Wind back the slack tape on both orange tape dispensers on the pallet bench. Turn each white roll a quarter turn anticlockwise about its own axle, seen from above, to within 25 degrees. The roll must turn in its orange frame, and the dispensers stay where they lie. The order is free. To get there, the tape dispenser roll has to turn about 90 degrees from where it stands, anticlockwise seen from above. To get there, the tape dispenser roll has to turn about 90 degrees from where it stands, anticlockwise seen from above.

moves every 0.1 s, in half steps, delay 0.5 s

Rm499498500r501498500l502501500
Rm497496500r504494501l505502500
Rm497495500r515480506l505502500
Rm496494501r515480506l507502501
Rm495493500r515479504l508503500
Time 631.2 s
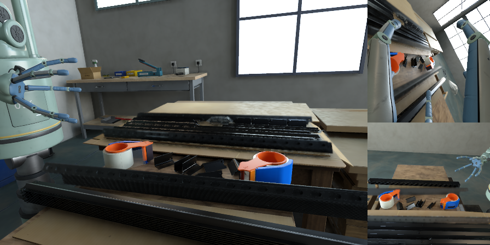C515 R412518418596517524525497403182t500400692i595469692m559581692r441581692l405469692e303467387

Rm495493500r515479502l508503500
Rm495494500r515479501l507502500
Rm495493500r515480499l508503500
Rm495493500r515480498l508503500
Rm496495499r515480496l507502499
Rr514480495
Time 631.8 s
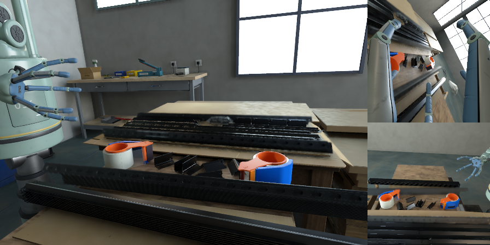C515 R412518418596517524525497403161t500400692i595469692m552572692r458557698l415472692e303467387

Rr514481493
Rr514481492
Rr513482490
R500500502r513483489
R501500506498496502500r512483488
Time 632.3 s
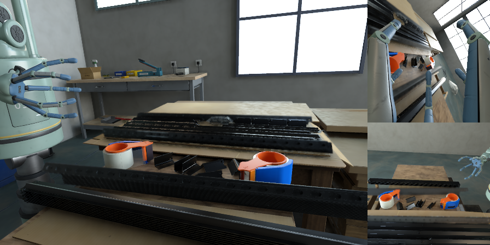C515 R412518418596517524525497403124t500400692i595469692m544561692r483523696l428477692e303467387

R502500513494490501500r511484487
R504502523489484502500r510487487
R504502533485478503500r507491489e529478485
R500504541481472505500r504494491e538468481
R500506545477466506500r502497492e549462479
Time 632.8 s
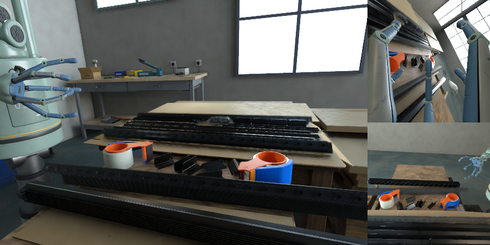C515 R412518418596517524525497403110t500400691i595469692m544560691r505493682l430477691e303467387

R497508546473460505500r502498493e557456480
R493512550469454504500r502498492
R487516546464450506500r502498492
R484520540460448507500r501498492e581438489
R482520531457446504500r501498492
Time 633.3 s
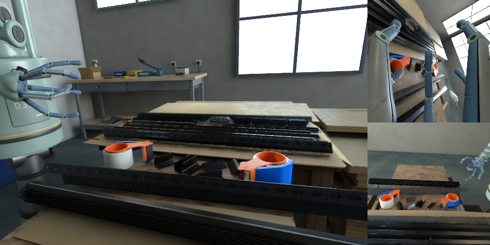C515 R412519426590523538541487410127t500400691i595469692m544560691r520473663l430477691e310462383

R483520517451442503500r501499492e588428506
R487520506447440500500r501499492
R495516493446438496500r501499492
R501512486444436494500r500499492
R510504478441430487500r500500492
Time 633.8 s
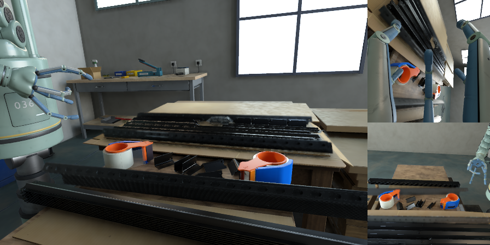C515 R408524440567542562575467442130t500400691i595469692m544560691r522469650l430477691e329448379

R517498475441424481500r500500492e571432558
R522492471439414476500r500500492e559438564
R528486473440404474500r500500492e566438571
R531482473442394475500r500501492
R539476475446386476500r499501492
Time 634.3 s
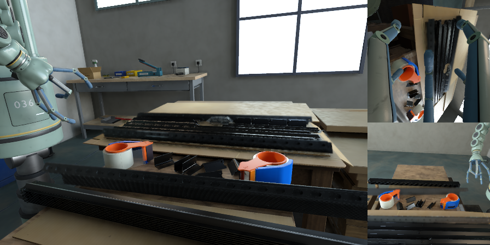C515 R403531440532572561587453511131t500400691i595469692m544560691r524467636l430477691e356427384

R545470478447384478500r499501493
R554464482451386479500
R559458489452388483500r500500499e530458579
R562454495454394485500
R567450502458404486500
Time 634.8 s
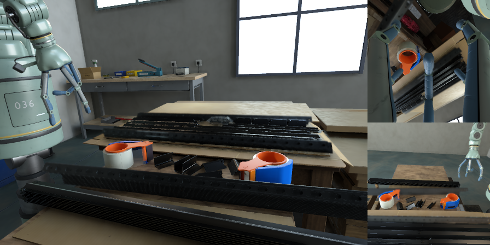C515 R409529431511595530531468589131t500400691i595469692m544560691r524467622l430477691e375409402

R563450510461414489500
R559452513465424491500
R554454518469434492500e499478551
R546458517473444493500e494482542
R536466517477454494500e495486536
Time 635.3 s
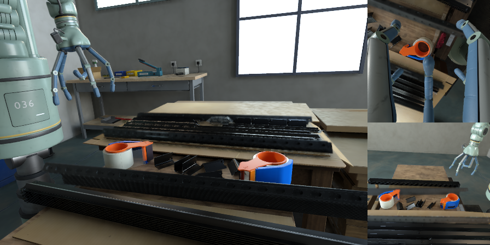C515 R423519425514599496432512572130t500400691i595469692m544560691r523468616l430477691e385397424

R528474515483466495500
R518482512488478498500
R509492506494490499500
R504498501
hold
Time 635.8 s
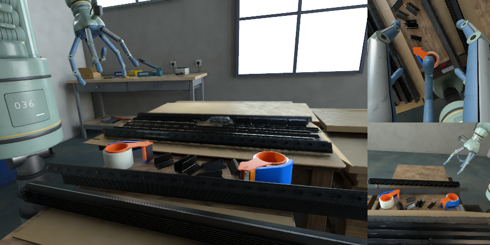C515 R439506428531593481406532507130t500400691i595469692m544560691r523468616l430477691e386390439

hold
hold
hold
R500506500e498508498
R500518500e498518498
